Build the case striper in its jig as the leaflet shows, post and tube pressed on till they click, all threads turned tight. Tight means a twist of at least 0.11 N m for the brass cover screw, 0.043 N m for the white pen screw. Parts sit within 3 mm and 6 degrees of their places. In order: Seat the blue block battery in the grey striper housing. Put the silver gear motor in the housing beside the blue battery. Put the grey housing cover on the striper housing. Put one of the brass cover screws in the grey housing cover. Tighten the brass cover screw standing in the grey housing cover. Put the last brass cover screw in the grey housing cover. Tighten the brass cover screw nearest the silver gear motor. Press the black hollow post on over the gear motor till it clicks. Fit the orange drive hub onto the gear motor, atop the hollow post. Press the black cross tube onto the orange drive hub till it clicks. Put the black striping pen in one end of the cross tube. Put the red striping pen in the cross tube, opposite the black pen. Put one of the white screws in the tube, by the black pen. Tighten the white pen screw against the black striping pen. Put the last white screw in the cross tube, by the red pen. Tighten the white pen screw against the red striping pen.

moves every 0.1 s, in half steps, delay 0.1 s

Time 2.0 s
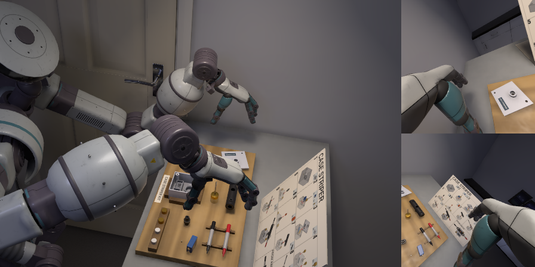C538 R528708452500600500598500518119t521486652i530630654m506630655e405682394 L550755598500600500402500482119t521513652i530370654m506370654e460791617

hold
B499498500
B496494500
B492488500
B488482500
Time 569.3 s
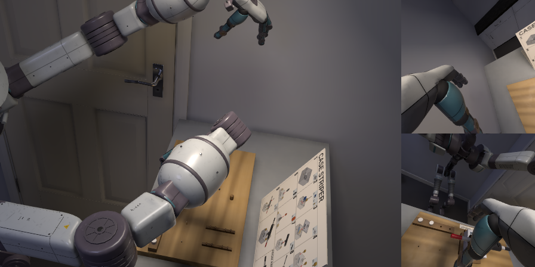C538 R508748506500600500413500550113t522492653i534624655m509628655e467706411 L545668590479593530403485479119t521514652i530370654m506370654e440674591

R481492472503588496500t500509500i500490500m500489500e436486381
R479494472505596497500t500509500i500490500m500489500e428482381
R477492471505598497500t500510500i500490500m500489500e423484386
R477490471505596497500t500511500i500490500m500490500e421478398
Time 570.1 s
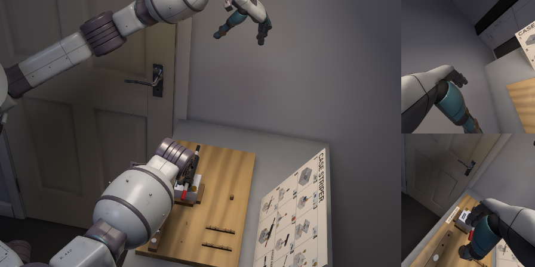C538 R500747495503600500520500598060t522518654i534597655m509600655e441698372 L545668590479593530403485479119t521514652i530370654m506370654e440675591

R481504480505574495500t500509500i500489500m500489500e467504468
R482506478505574495500t500510500i500489500m500489500e484530477
R484508477505576497500t500510500i500494500m500489500e501550486
R484508477505580497500t500504500i500496500m500495500e511546496
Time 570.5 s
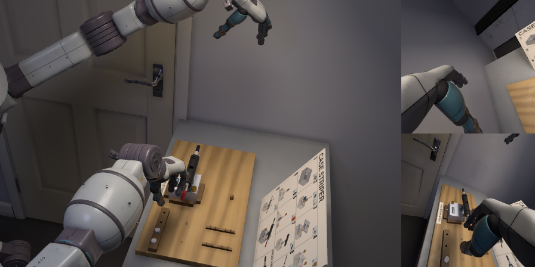C538 R497747491505600500567497574035t522529654i534583655m509586655e434698365 L545668590479593530403485479119t521514652i530370654m506370654e440674591

R484510477505584497500t500504500m500496500e520522514
R484510479503582494500t500503499i500498499m500498499e524492525
R483510481503576496500t500508498i500496499m500495499
R485512483503566496500t500502500i500499500m500499500
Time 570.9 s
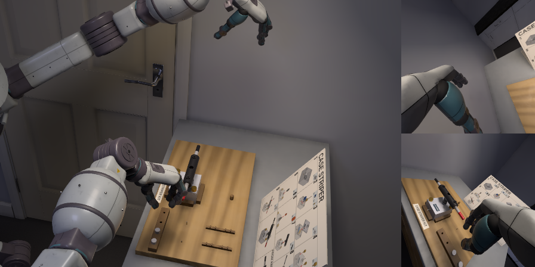C538 R494749486506600501596494526023t522535654i534578655m509579655e437703367 L545668590479593530403485479119t521514652i530370654m506370654e440674591

R489522484500552498500i500501500m501501500
R492532488500538498500
R495544493500526500500m500501500e519504518
R497554495498514500500e516510515
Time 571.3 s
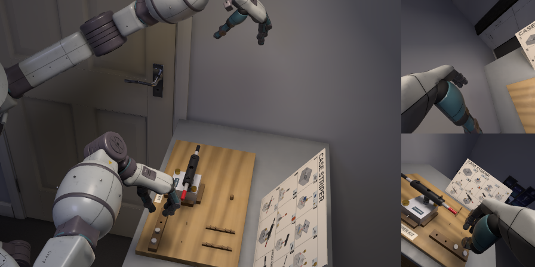C538 R491753483508600501599492487020t522537653i534578654m509578654e442702372 L545668590479593530403485479119t521514652i530370654m506370654e440675591

R498558500e513518508
R500556500e509524504
R500534500500500502500
hold
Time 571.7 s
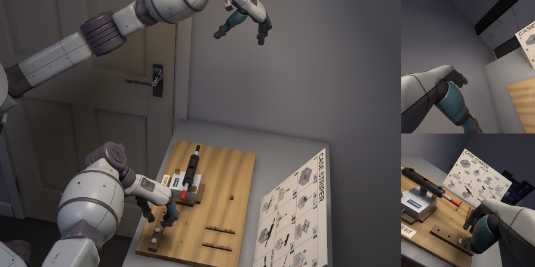C538 R491764483508600499598492481021t522537654i534578654m509579654e445706374 L545668590479593530403485479119t521514652i530370654m506370654e440675591

R500498500
hold
R500500500
hold
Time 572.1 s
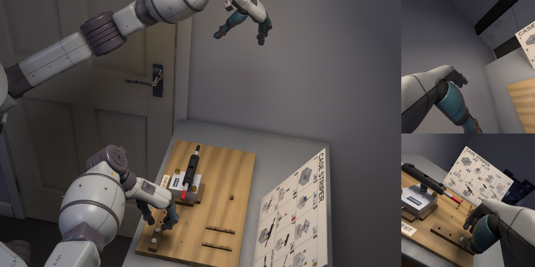C538 R491766483508600500598492481021t522537654i534578654m509579654e445706374 L545668590479593530403485479119t521514652i530370654m506370654e440675591

R498508500
R496520499
R496528499498500500500
R498530500
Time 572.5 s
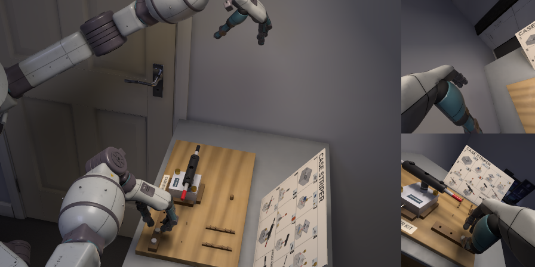C538 R490769483508600499598492481021t522537654i534578654m509579654e445707374 L545668590479593530403485479119t521514652i530370654m506370654e440675591

R498526500
R498522500
R500514500
R500508500
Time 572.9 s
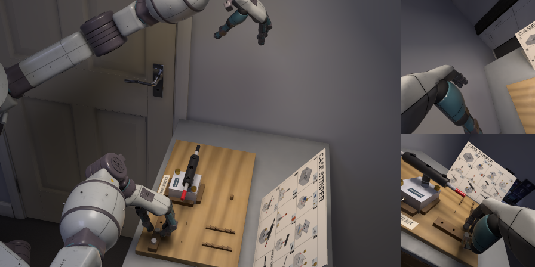C538 R490774483508600499598492481021t522537654i534578654m509579654e446710374 L545668590479593530403485479119t521514652i530370654m506370654e440675591

hold
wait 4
R500498500
hold
hold
